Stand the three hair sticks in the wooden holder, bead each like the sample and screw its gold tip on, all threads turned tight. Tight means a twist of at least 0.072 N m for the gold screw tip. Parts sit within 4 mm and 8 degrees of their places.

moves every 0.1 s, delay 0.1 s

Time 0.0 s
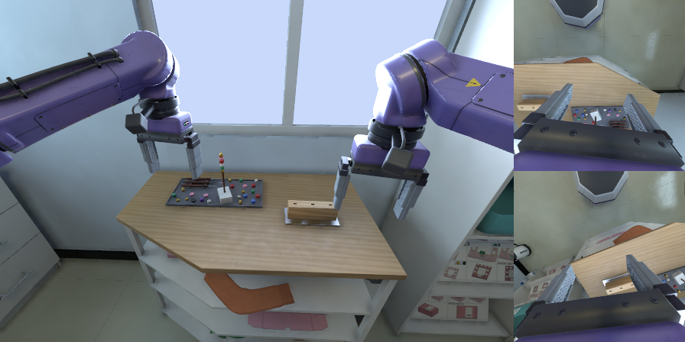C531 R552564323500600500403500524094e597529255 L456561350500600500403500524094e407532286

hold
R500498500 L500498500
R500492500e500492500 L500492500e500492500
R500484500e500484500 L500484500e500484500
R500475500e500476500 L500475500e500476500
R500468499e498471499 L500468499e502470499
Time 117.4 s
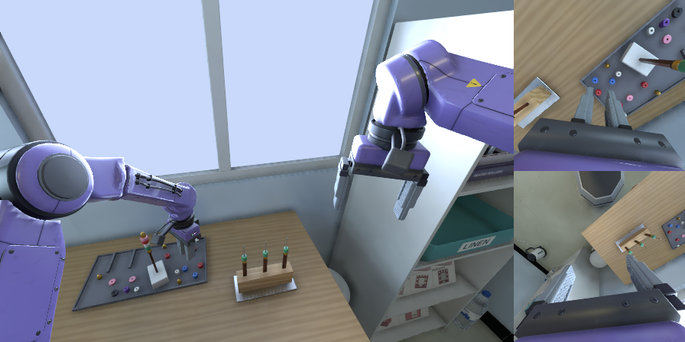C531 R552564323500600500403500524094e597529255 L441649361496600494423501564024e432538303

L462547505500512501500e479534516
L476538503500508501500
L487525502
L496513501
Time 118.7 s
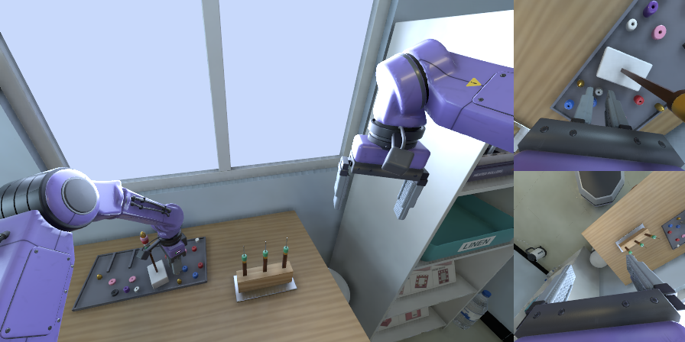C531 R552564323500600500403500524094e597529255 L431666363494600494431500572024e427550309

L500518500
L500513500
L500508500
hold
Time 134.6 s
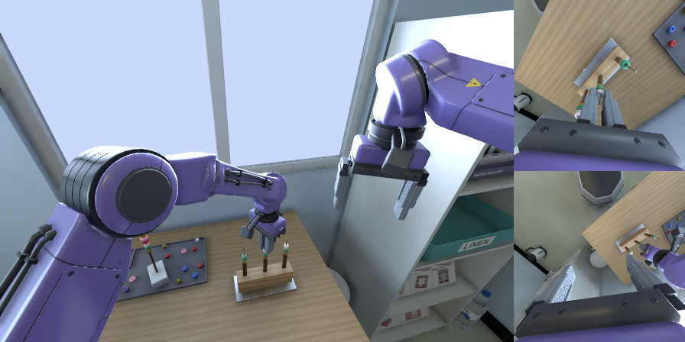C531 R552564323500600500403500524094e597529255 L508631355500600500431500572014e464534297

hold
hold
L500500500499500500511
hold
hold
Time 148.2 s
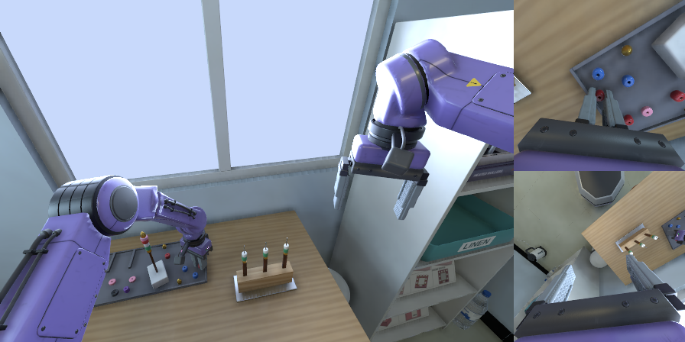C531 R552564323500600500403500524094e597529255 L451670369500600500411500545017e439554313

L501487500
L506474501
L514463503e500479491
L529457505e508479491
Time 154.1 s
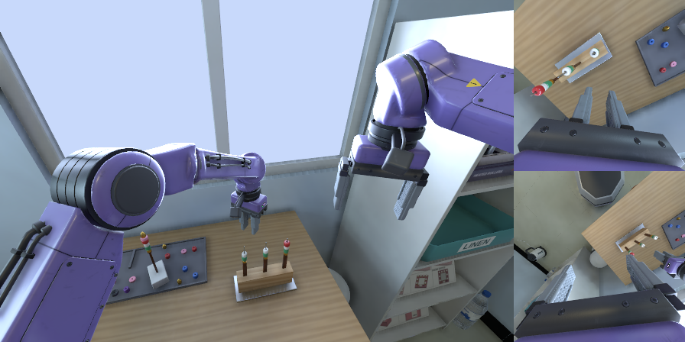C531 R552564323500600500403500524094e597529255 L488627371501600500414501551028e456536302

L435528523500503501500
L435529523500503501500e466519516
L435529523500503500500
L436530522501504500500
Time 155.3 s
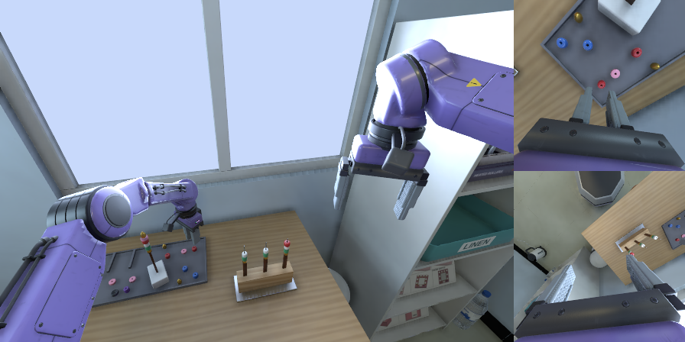C531 R552564323500600500403500524094e597529255 L441660387500600499420501559028e434563315

L500513500
hold
hold
hold
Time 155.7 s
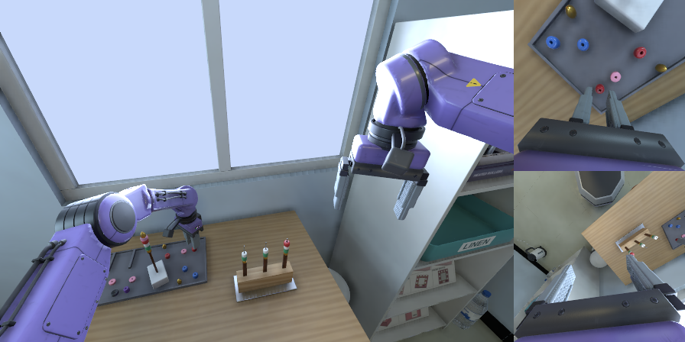C531 R552564323500600500403500524094e597529255 L441663387500600500420500560028e434565316

L500505500
L499510500
L499517500
L500520500
L500518500
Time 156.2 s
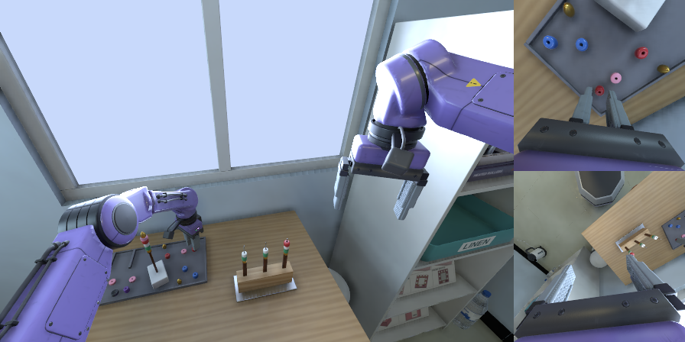C531 R552564323500600500403500524094e597529255 L441667387500600500420500560028e434568316

L500513500
L500508500
hold
hold
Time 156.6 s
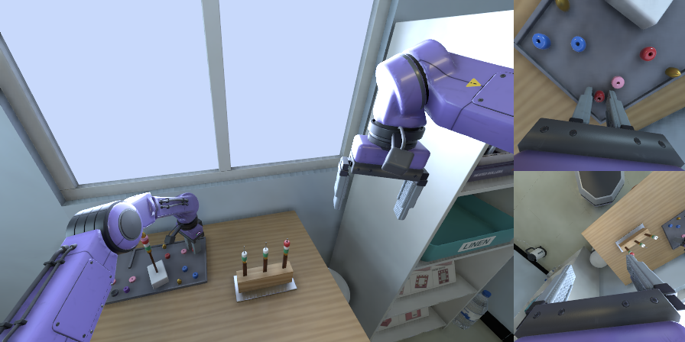C531 R552564323500600500403500524094e597529255 L441671387500600500420500560028e435571317

hold
L500500500500499500472
hold
hold
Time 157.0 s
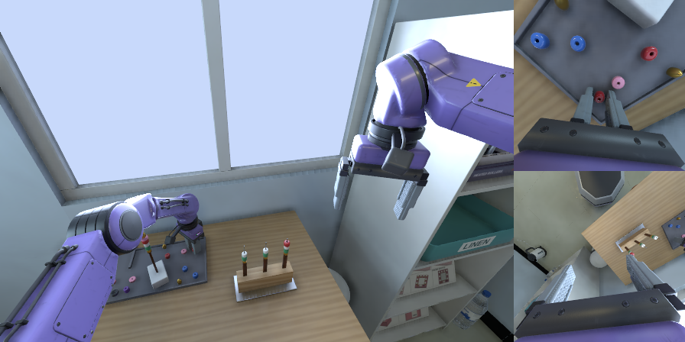C531 R552564323500600500403500524094e597529255 L441671387500600500420500560018e435571317

hold
L500499499
L500493499
L501485499
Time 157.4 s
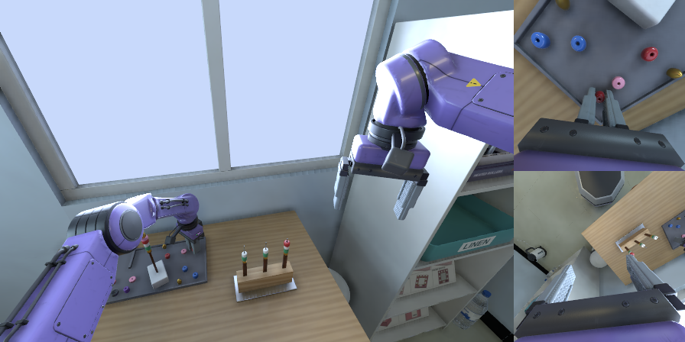C531 R552564323500600500403500524094e597529255 L441671387500600500419500559018e435571316

L508471496
L518461492
L533454485
L545454478
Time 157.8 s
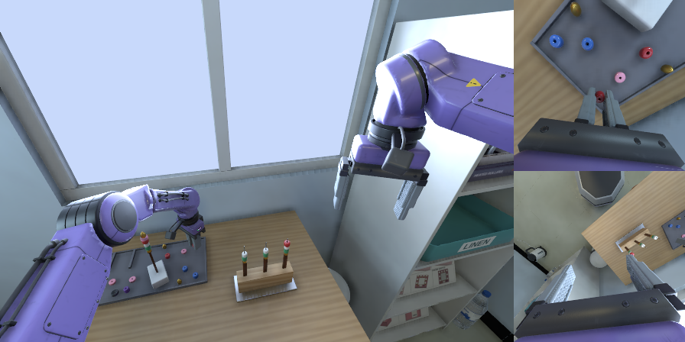C531 R552564323500600500403500524094e597529255 L447659384501600501419500559018e435561315

L553456474
L557457472
L557458472
L558457472499501500500
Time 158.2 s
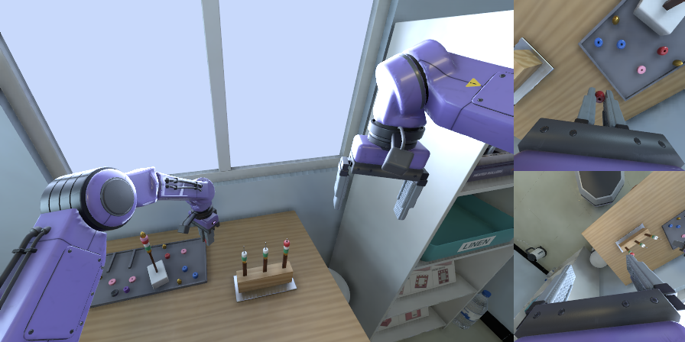C531 R552564323500600500403500524094e597529255 L462647377500600501419500559018e442546309

L558457471
L559457471
L558458471e523474478
L558458472e523477478
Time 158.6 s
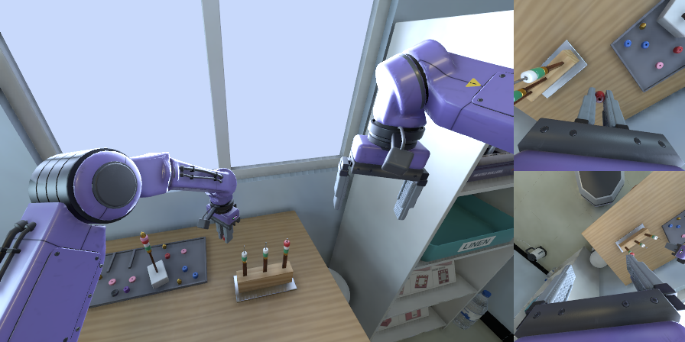C531 R552564323500600500403500524094e597529255 L480633369500600500420500560018e450536302

L558458472e523480479
L557458473
L555460473
L550465475
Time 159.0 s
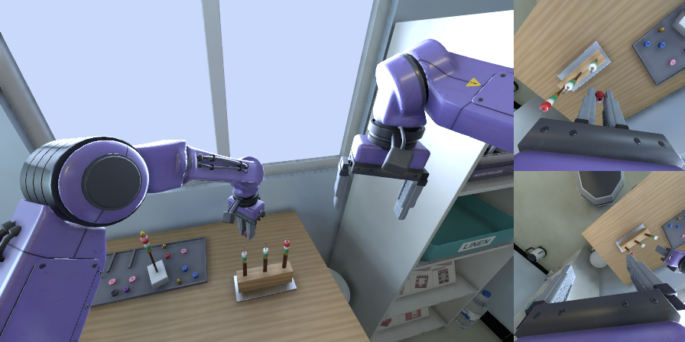C531 R552564323500600500403500524094e597529255 L498620360500600500420500560018e458530296

L538478481
L525492488
L513501494
hold
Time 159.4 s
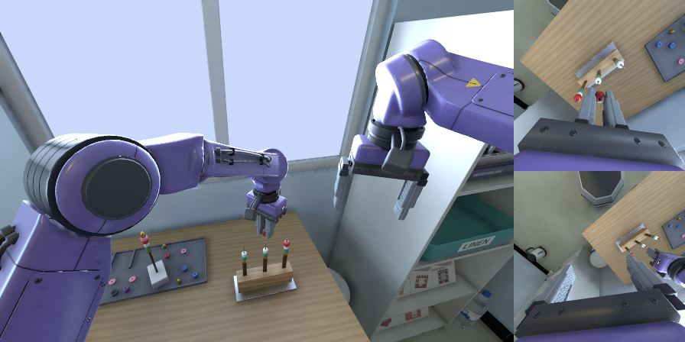C531 R552564323500600500403500524094e597529255 L508615355500600500420500560018e462528293

hold
hold
hold
L498506498
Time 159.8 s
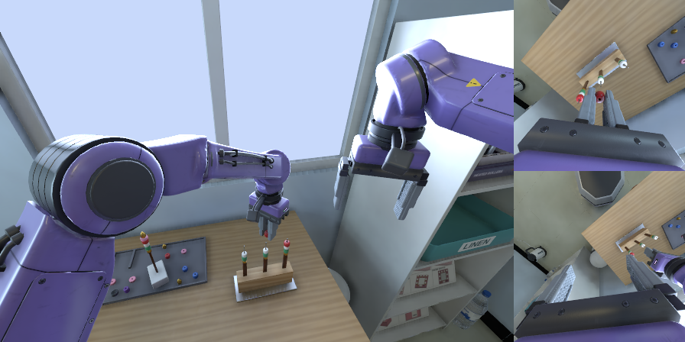C531 R552564323500600500403500524094e597529255 L509615355500600500420500560018e463528293

L496512498
L496516497
L497517498
L499516499
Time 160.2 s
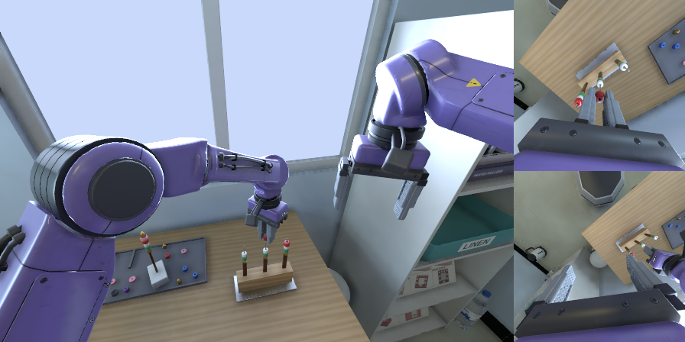C531 R552564323500600500403500524094e597529255 L508619354500600500420500560018e463529293

L499517500
L500518500
L500520500
L500518500
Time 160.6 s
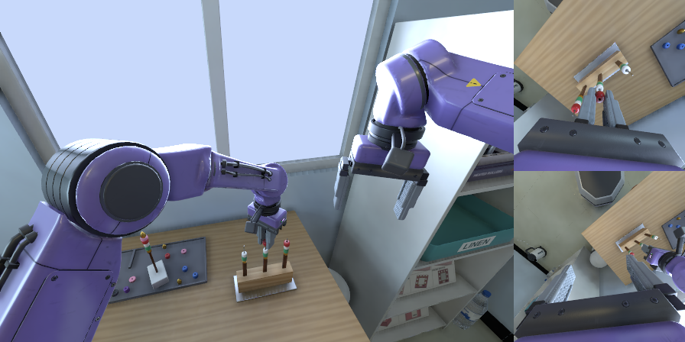C531 R552564323500600500403500524094e597529255 L508625354500600500420500560018e464531295

L500513500
L500507500
hold
hold
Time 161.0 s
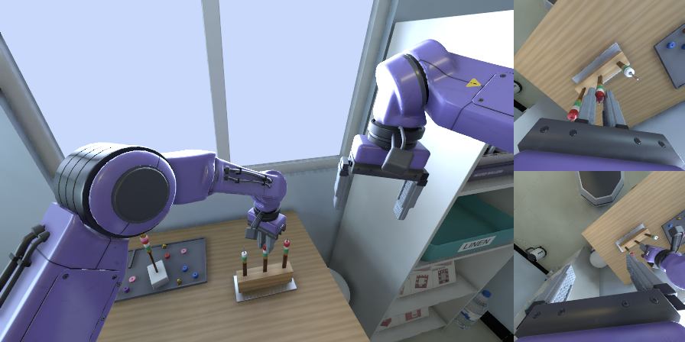C531 R552564323500600500403500524094e597529255 L508629354500600500420500560018e464532296

hold
L500500500500500500510
hold
hold
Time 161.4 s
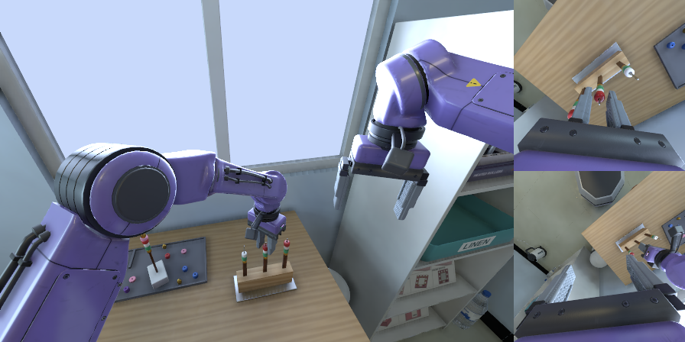C531 R552564323500600500403500524094e597529255 L508629354500600500420500560028e464532296

hold
L500499500
L500493500
L500485500
L500469500500498500500
L495458501500496500500
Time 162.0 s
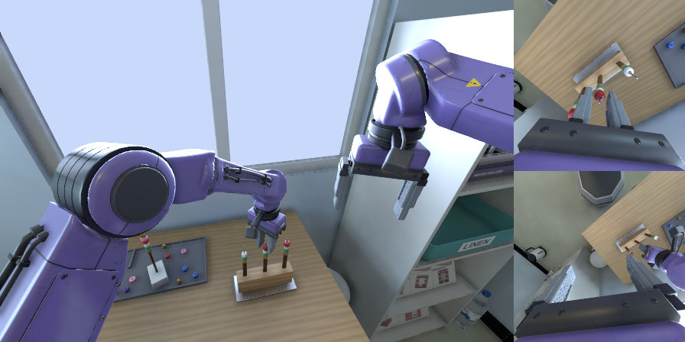C531 R552564323500600500403500524094e597529255 L508626354500600500420500560028e464531294

L478466506500489500500
L457485511500484500500
L441507515500480500500
L433519518500480500500
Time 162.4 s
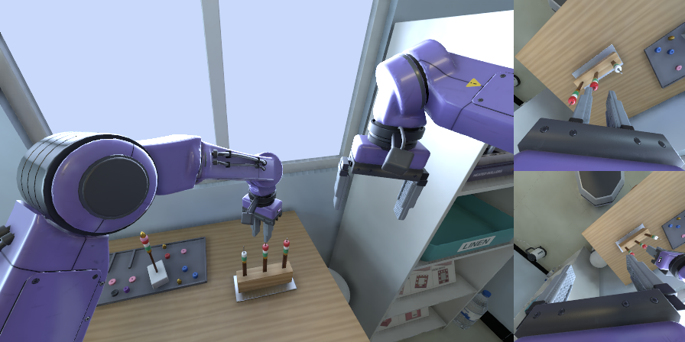C531 R552564323500600500403499524094e596529255 L500617357500600500413500550028e458527292

L431526518500480500500
L431529517500480500500
L432530517500481501500
L432531517500481501500
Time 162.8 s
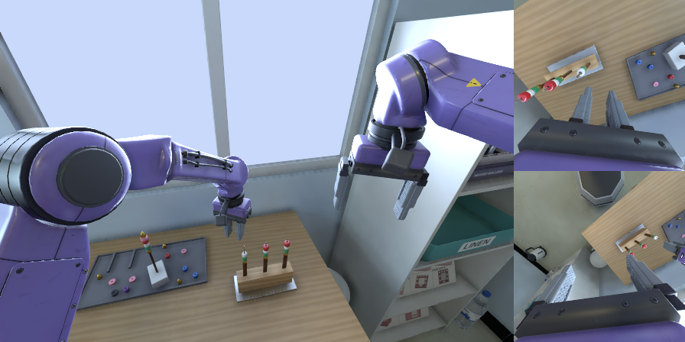C531 R552564323500600500403500524094e597529255 L479625362501600500404501530028e450528295

L432531517500481501500
L432532517500481500500
L433531518500481500500
L433531518500481500500
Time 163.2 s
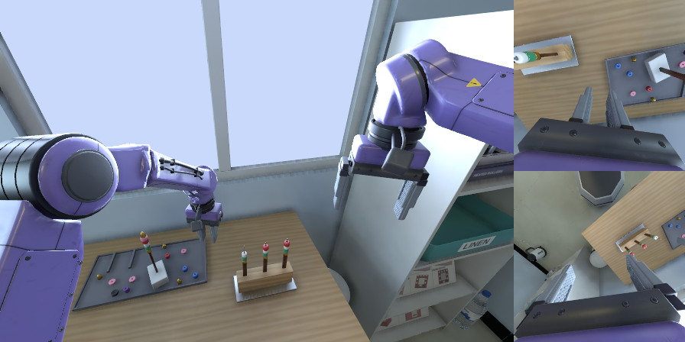C531 R552564323500600500403500524094e597529255 L455636368501600500400501507028e443533300

L433532517500481501500
L433533517500480501500
L434535518501479501500
L437537518501478500500
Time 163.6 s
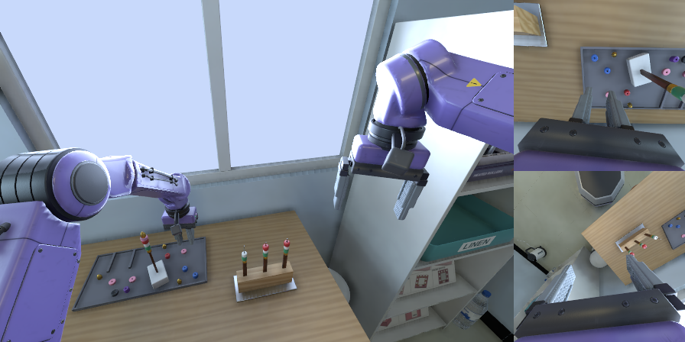C531 R552564323500600500403500524094e597529255 L437645373500600499401500488028e435542306

L446539516501478500500
L457540513500479500500
L473535509500485501500
L486528505501491501500
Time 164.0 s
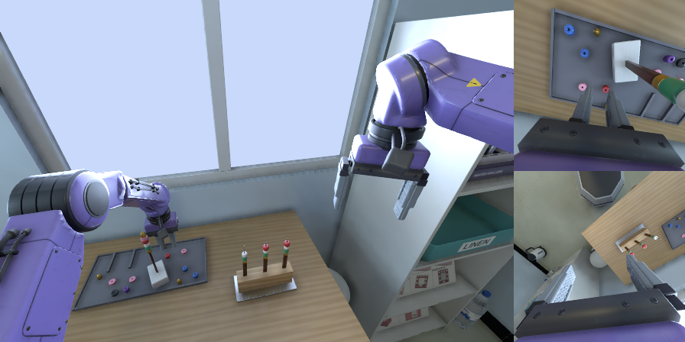C531 R552564323500600500403500524094e597529255 L420657378501600499406500465028e429554311

L496517503
hold
hold
L500501500500500500500
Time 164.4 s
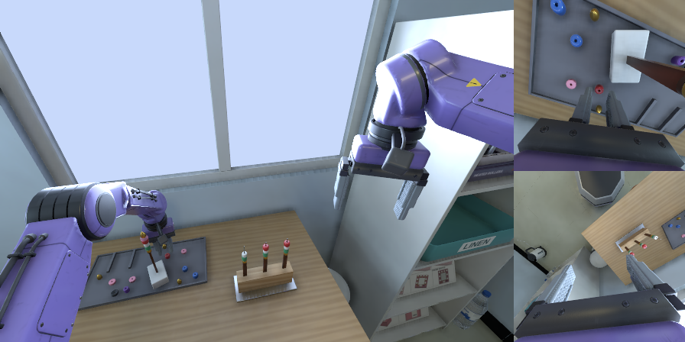C531 R552564323500600500403500524094e597529255 L418663379500600500408500460028e429557313

hold
hold
hold
L500504500
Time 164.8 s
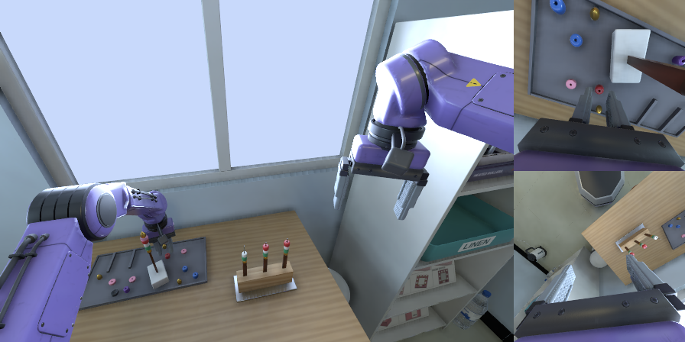C531 R552564323500600500403500524094e597529255 L418663379500600500408500460028e429558313

L500510500
L500517500
L500521500
L500518501
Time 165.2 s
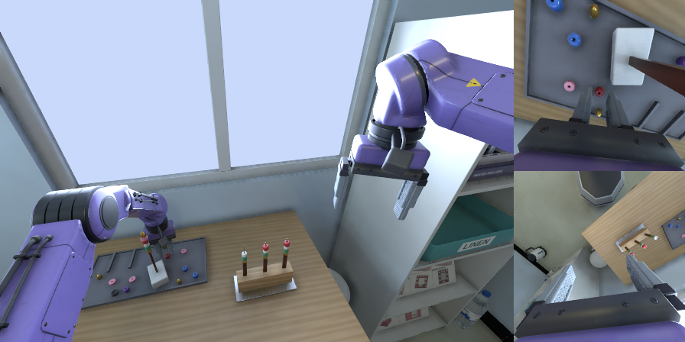C531 R552564323500600500403500524094e597529255 L418667379500600500408500460028e429561314

L500513500500500499500
L500507500
L500504500
hold
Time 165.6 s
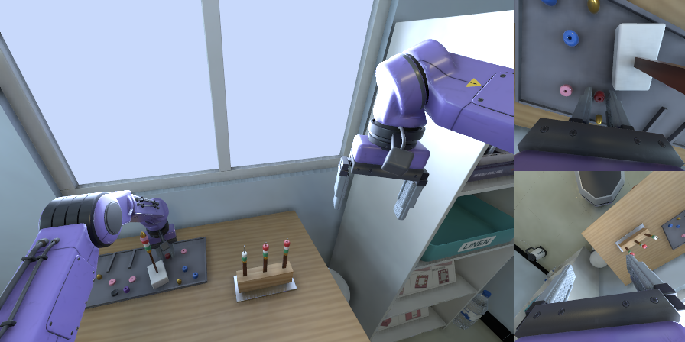C531 R552564323500600500403500524094e597529255 L418671379501600500408500460028e429563314

hold
hold
L500500500500500500472
hold
hold
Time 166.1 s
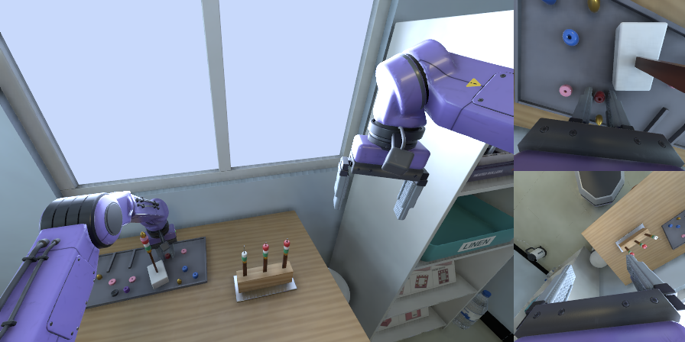C531 R552564323500600500403500524094e597529255 L418671379501600500408501460017e429564314

hold
L500499499
L500494499
L501486499
L506474498500501500500
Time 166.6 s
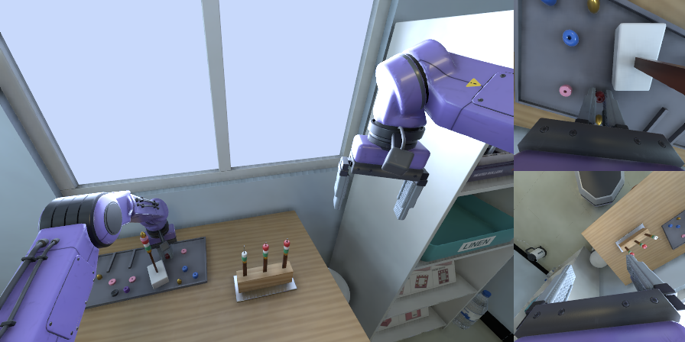C531 R552564323500600500403500524094e597529255 L418670379501600500408501460017e429562314

L514463495500502500500
L529458490500504500500
L543457485500506500500e517456485
L552459481499507501500e522456482
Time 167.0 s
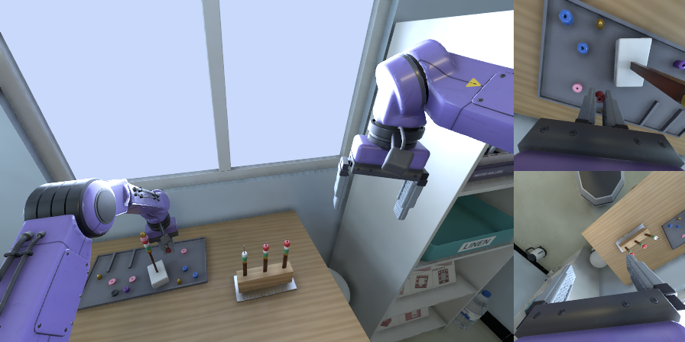C531 R552564323500600500403500524094e597529255 L425658377501600501407501463017e432551311

L556461479499507500500
L557461479499507500500
L557462478499508500500
L558462479499508500500
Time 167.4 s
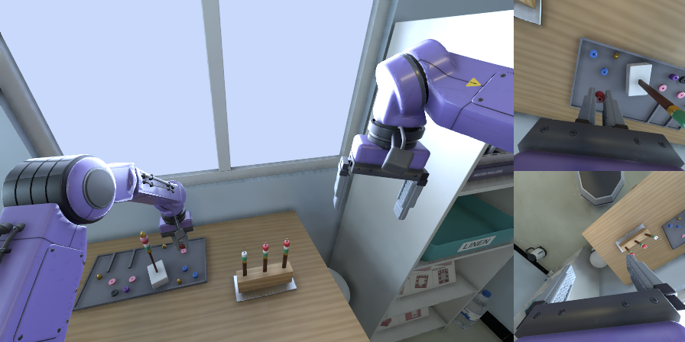C531 R552564323500600500403500524094e597529255 L442645370500600500404500471017e440538304

L558462478500508500500
L558462479500508500500
L558461478500508500500
L557461479499508500500
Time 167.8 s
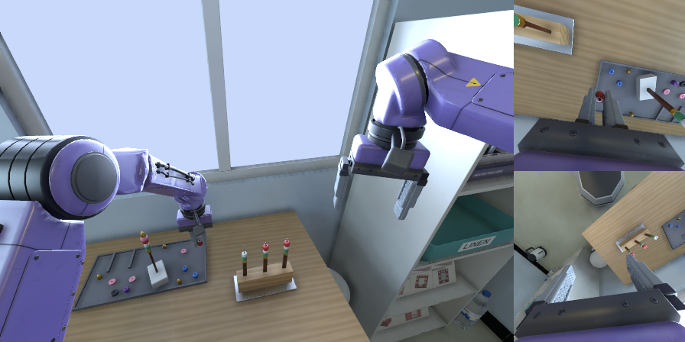C531 R552564323500600500403500524094e597529255 L460633364500600501402500479017e448529297

L558462479499507499500
L557462479499507499500
L557463479499507499500
L553464480500508500500
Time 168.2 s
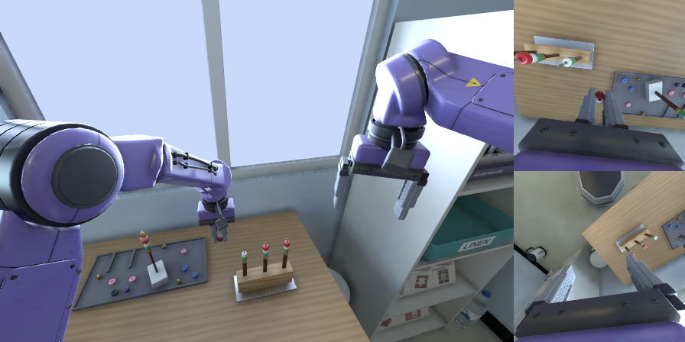C531 R552564323500600500403500524094e597529255 L478621357500600500401500487017e455523289

L548469482500507500500
L536482487500505500500
L524495491
hold
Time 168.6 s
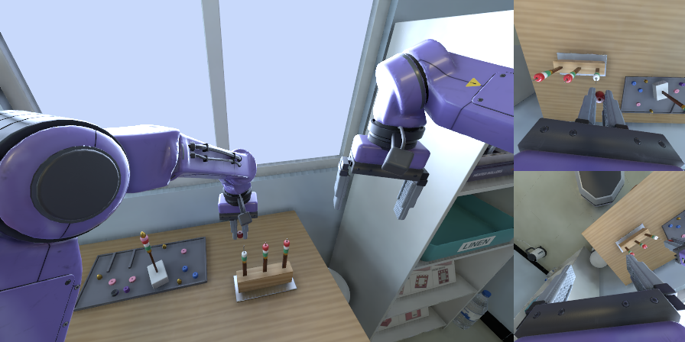C531 R552564323500600500403500524094e596529255 L491614353500600500400500493017e460521285

hold
hold
hold
hold
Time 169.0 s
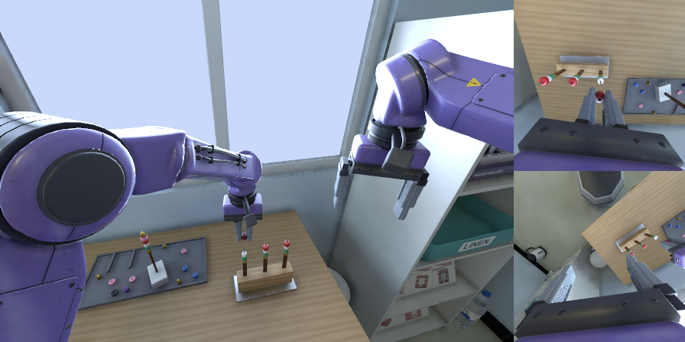C531 R552564323500600500403500524094e597529255 L492615352500600500400500493017e461521285

L500505498
L499510497
L499515496
L499517496
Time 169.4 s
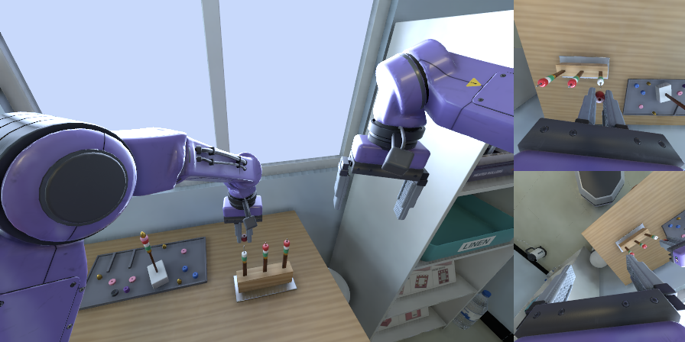C531 R552564323500600500403500524094e597529255 L492617351500600500400500493017e461522285

L499516497
L500514499
L500515500
L500517500
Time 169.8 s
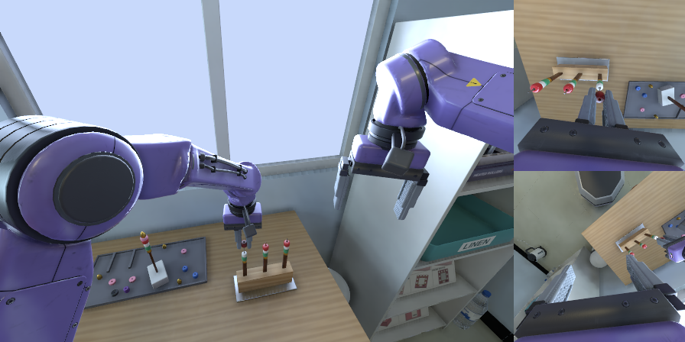C531 R552564323500600500403500524094e597529255 L492622351500600500400500493017e462523286

L500518500
L500517500
L500513500
L500509500
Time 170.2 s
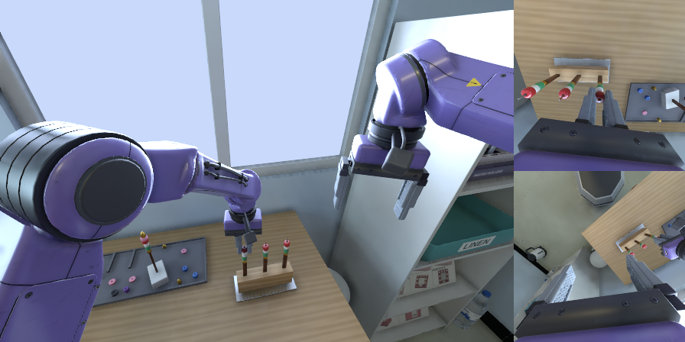C531 R552564323500600500403500524094e597529255 L492627351500600500400500493017e463525288

L500505500
hold
hold
hold
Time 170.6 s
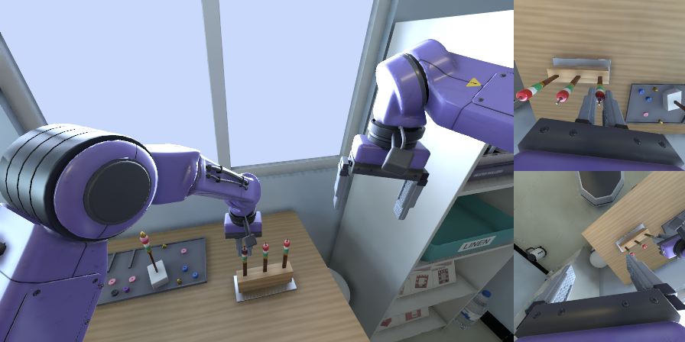C531 R552564323500600500403500524094e597529255 L492629351500600500400500493017e463525289

L500500500500501500511
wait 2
L500500500500500500500
L500499500
L500493500
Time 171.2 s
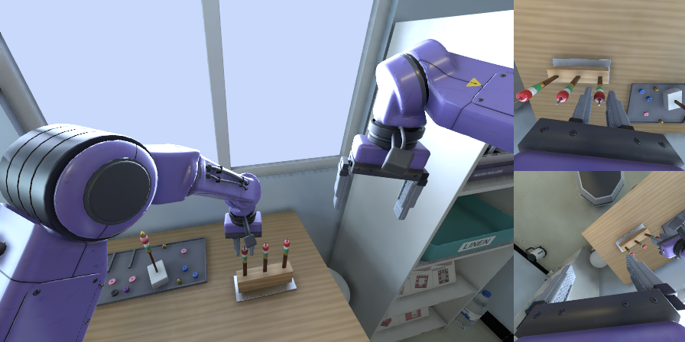C531 R552564323500600500403500524094e597529255 L492629351500600500400500494028e463525289

L499484500
L499468500
L495459502
L480472511
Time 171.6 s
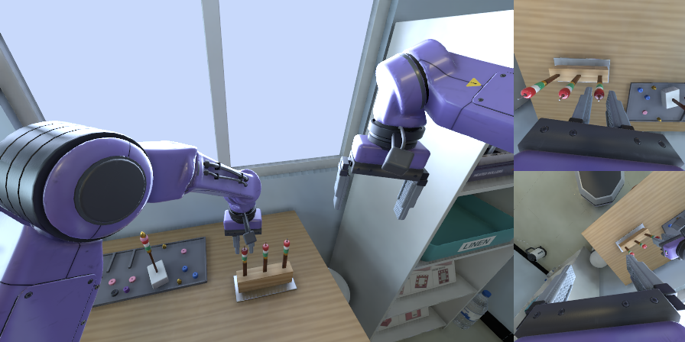C531 R552564323500600500403500524094e597529255 L492621351500600500400500494028e461523286

L463495521
L449519529
L444533533
L442540532
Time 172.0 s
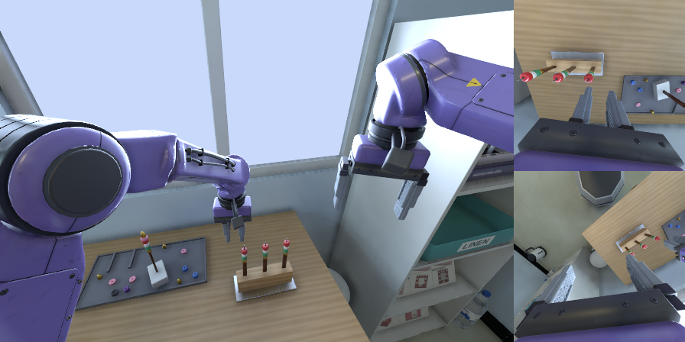C531 R552564323500600500403500524094e597529255 L481621357500600500400500494028e455525291

L444542531
L444543530
L445544531
L444544531
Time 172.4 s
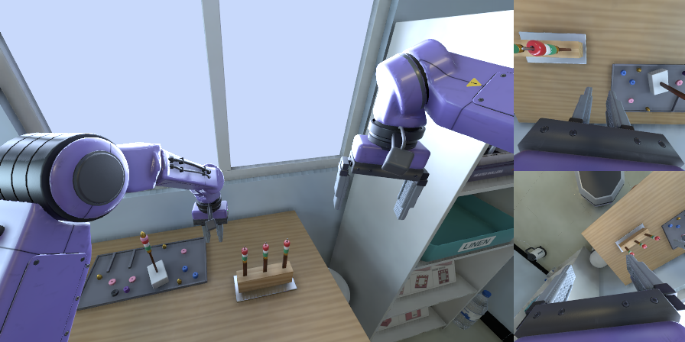C531 R552564323500600500403500524094e597529255 L464634367500600499400500494028e447533301

L444545531
L444544531
L445544530
L448543529
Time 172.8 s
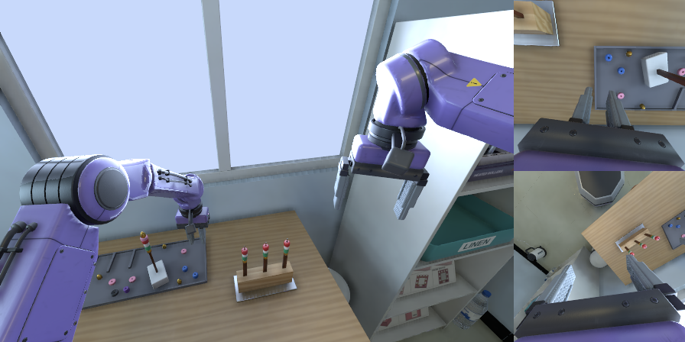C531 R552564323500600500403500524094e597529255 L446648377501600499400500494028e439547309

L454541526
L467535519
L481527511
L492517505
